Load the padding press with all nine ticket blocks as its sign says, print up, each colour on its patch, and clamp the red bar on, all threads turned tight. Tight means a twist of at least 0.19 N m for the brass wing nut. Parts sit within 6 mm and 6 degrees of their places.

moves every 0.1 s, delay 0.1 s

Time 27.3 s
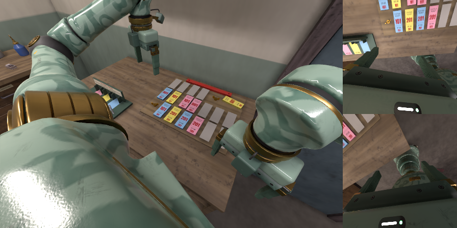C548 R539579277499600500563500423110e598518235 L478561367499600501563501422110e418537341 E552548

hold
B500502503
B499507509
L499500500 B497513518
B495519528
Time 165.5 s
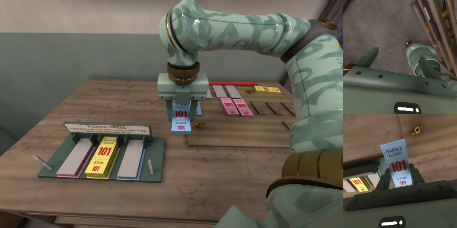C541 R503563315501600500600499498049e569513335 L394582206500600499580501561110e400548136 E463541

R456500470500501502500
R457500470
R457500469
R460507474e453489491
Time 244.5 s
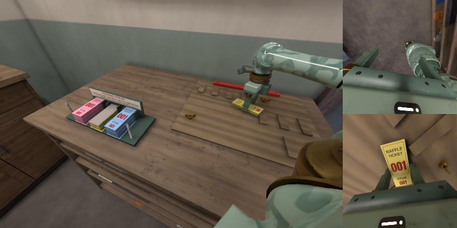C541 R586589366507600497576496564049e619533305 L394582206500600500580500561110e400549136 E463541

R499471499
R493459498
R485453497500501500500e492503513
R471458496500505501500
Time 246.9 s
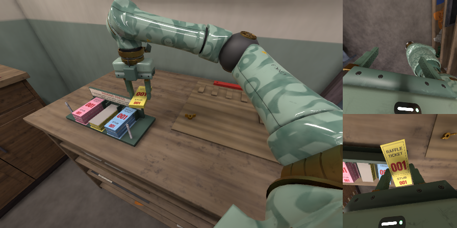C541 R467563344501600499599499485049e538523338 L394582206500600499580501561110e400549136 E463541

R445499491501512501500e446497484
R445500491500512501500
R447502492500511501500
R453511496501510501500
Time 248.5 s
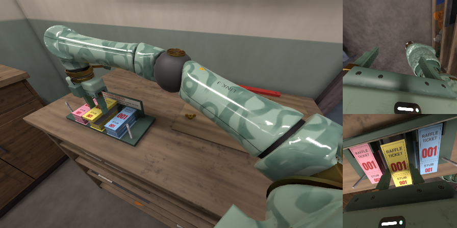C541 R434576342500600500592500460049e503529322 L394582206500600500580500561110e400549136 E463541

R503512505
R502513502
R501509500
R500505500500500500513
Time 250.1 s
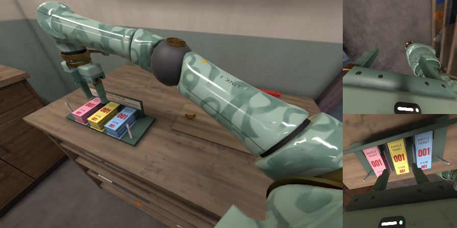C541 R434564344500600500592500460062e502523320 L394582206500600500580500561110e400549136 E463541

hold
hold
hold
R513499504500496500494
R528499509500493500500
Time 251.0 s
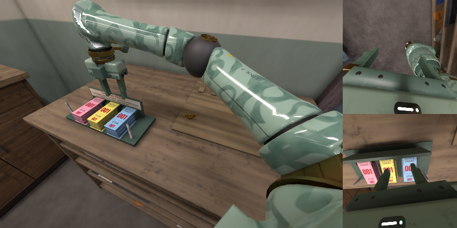C541 R456564351499600500598501478056e526524335 L394582206500600500580500561110e400549136 E463541

R552500515499487499500
R553500516500487499500
R553500515500487499500
R553500515499487499500
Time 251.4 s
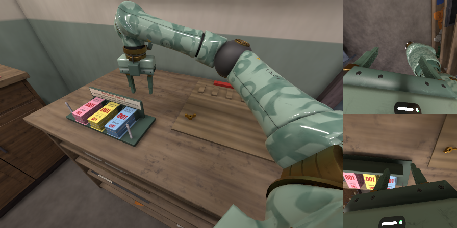C541 R478564358499600501600501497056e547528340 L394582206500600500580500561110e400549136 E463541

R552499515499486499500
R552499516499486499500
R553500516499487499500e540510496
R553500516500487499500
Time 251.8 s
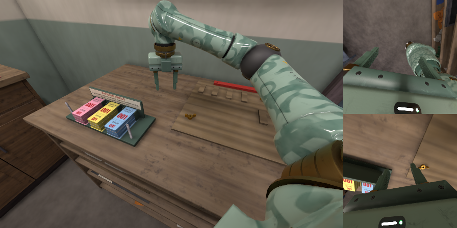C541 R501564366500600500598501518056e565531340 L394582206500600500580500561110e400549136 E463541

R552500515500486499500
R552500515500487499500
R552499516501488499500
R552499516501488498500
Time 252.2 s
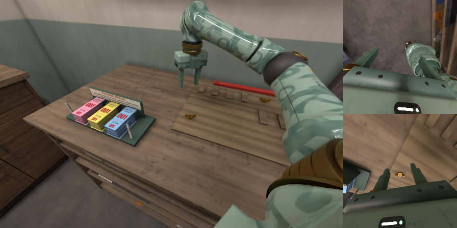C541 R523564373500600501593500537056e581534336 L394582206500600500580500561110e400549136 E463541

R552500516501488497500
R552500516501488498500
R552500516501488498500
R552499516502488498500
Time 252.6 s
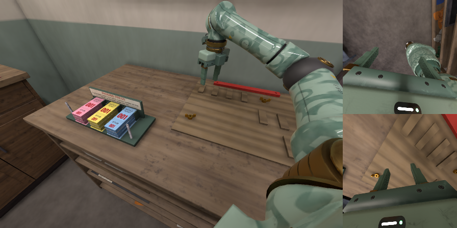C541 R546564381502600503584497553056e592536331 L394582206500600500580500561110e400549136 E463541

R552499515502488498500
R551499515501488498500
R551499516501488497500
R551500516502488497500
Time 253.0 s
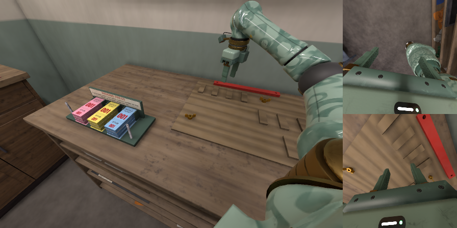C541 R568564388504600505573494568056e599537326 L394582206500600500580500561110e400549136 E463541

R552500516502487498500
R552499516502487498500
R551500516502487498500
R550501516502487498500
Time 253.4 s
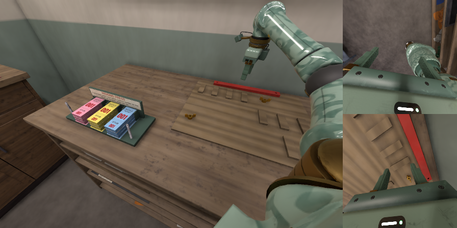C541 R591564395505600509558490581056e601537325 L394582206500600500580500561110e400549136 E463541

R550505516502485497500
R548509516503484497500
R543518515502488498500
R537525513501494498500
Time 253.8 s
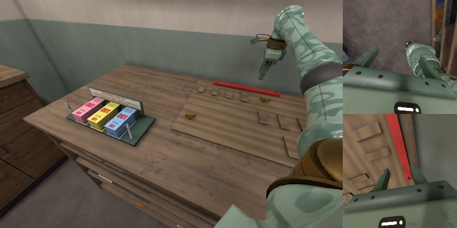C541 R611569402504599512540487591056e597536328 L394582206500600500580500561110e400549136 E463541

R523526508501497498500
R510523504
R504513502
hold
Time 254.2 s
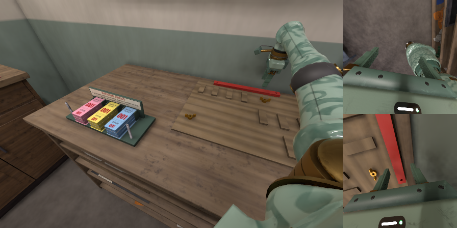C541 R618579405506599513538486592056e594538329 L394582206500600500580500561110e400549136 E463541

R500500501
hold
hold
R489503503500500501486
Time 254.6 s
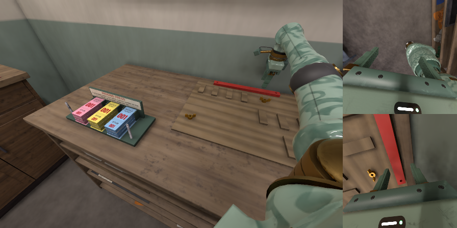C541 R618579405506599513538486592056e594538329 L394582206500600500580500561110e400549136 E463541

R479506506499500501500
R474508508498500501500
R472509509
R472509509498500501500
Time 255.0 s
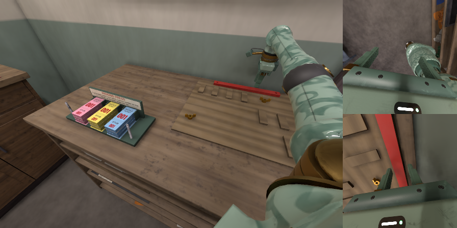C541 R608582408504599511538488592042e590539332 L394582206500600500580500561110e400549136 E463541

R474511508
R483514506
R493516504
R499514501
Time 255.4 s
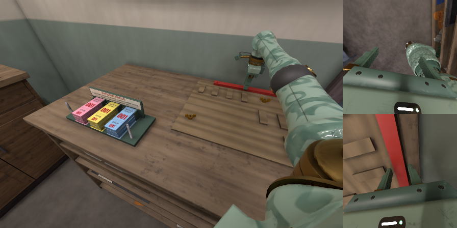C541 R600589411504599510538490592042e584541335 L394582206500600500580500561110e400549136 E463541

R500510500
R501504500
hold
R500502501499500500500
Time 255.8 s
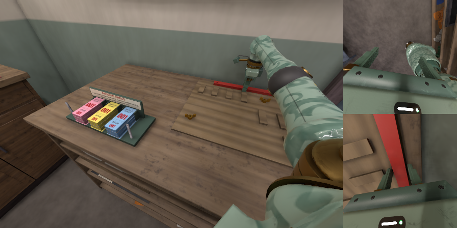C541 R600591411504599510538490592042e584542335 L394582206500600500580500561110e400549137 E463541

R500502500499500500460
R500502500500500500460
R501502501501500500460
hold
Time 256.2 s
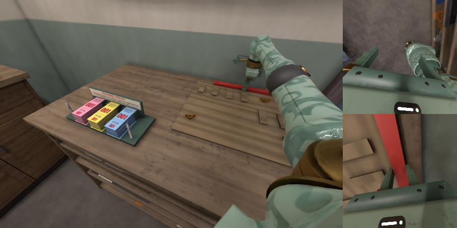C541 R600591411503600509538490592032e582541336 L394582206500600500580500561110e400549137 E463541

R501500501
R500494500
R499486498
R497479495
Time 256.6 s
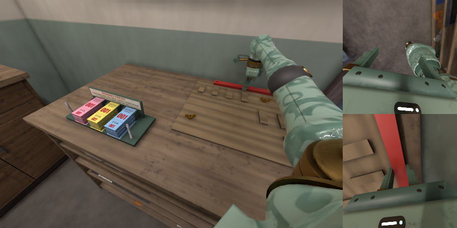C541 R599589410504600509538490592032e584541334 L394582206500600499580500561110e400549136 E463541

R493477494
R491481495
R490487495
R493493496
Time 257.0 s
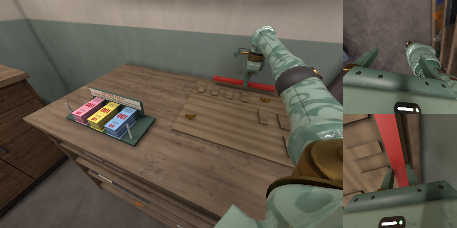C541 R596581408504599509538490592032e589541332 L394582206500600499580500561110e400549136 E463541

hold
hold
R500498500
hold
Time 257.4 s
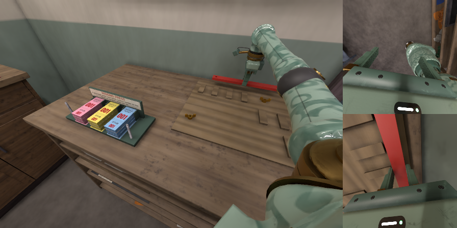C541 R595581408503600509538490592032e589542332 L394582206500600500580500561110e400549136 E463541

R500496499
R499485499
R498471498
R489461494500501500500e498484502
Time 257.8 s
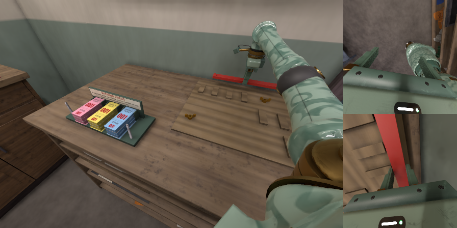C541 R595575408503600509538490592032e588539333 L394582206500600500580501561110e400549136 E463541

R478460489e503487500
R467470483499500500500e509495495
R458484479
R454493476498500501500
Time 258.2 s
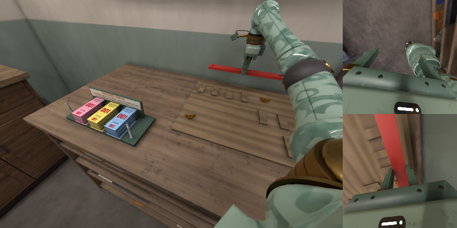C541 R581562401504600509539490592032e591537331 L394582206500600499580500561110e400549136 E463541

R452498474
R451500474498499502500
R451500474497499502500
R452499475
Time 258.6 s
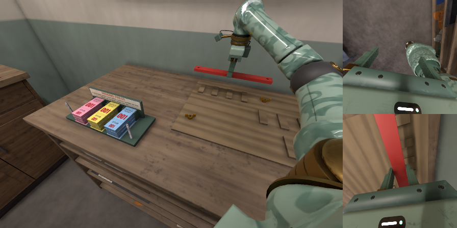C541 R561562390503600506539493592032e594537330 L394582206500600499580501561110e400549136 E463541

R451499475498500501500
R451499475498500501500
R451499474498500501500
R451499474498500501500
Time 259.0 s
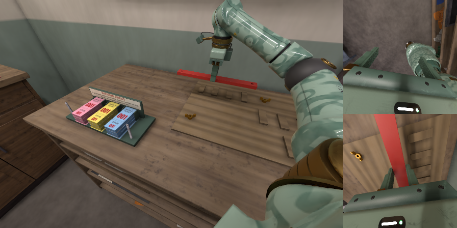C541 R540562379502600504539495592032e589535332 L394582206500600499580501561110e400549136 E463541

R452499474498500501500e484489507
R452499475498500501500
R452499475498500501500
R451499475498500501500
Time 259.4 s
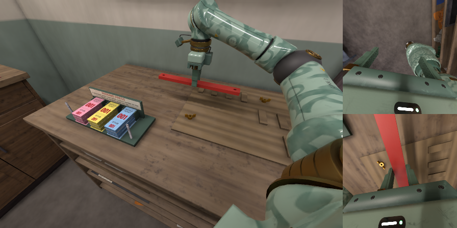C541 R519562368501600501540498592032e580531336 L394582206500600499580501561110e400549136 E463541

R452499475
R452498475
R453498475
R453499475500499501500
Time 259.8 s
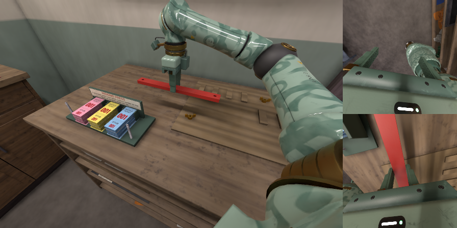C541 R499562357501600500540499592032e565528339 L394582206500600499580501561110e400549136 E463541

R453498476
R452498476
R452498475e458496499
R453498475e456499497
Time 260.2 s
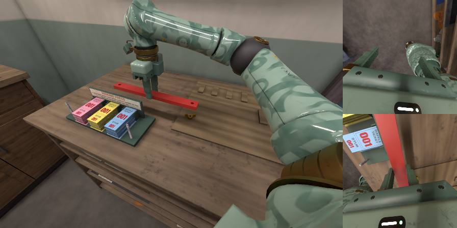C541 R478562347501600500539499592032e548526340 L394582206500600499580501561110e400549136 E463541

R453499476
R453500476501500500500
R456501477
R470507484
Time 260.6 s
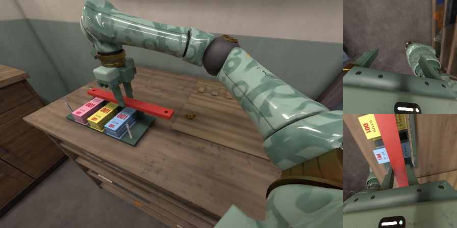C541 R458563336502600501539498592032e528524336 L394582206500600499580500561110e400549136 E463541

R484514492500500501500
R495510498
R499503499
hold
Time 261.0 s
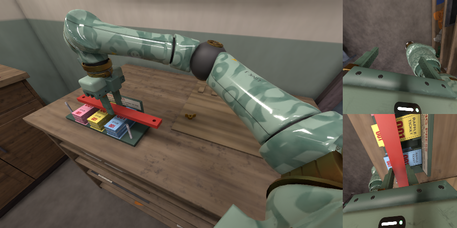C541 R454567334501600501539499592032e524527335 L394582206500600500580500561110e400549136 E463541

hold
R501498500
hold
R502497500
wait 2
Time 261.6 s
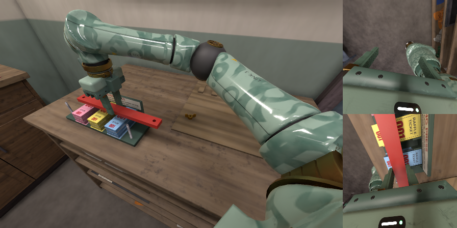C541 R454567334501600501539499592032e525527335 L394582206500600500580500561110e400549136 E463541

hold
R490499500
R480500502
R474500503
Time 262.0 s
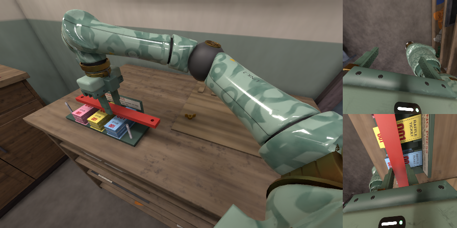C541 R450568334501600501539499592032e520527333 L394582206500600500580500561110e400549136 E463541

R473500503
R473500502
R473501503
R475502502
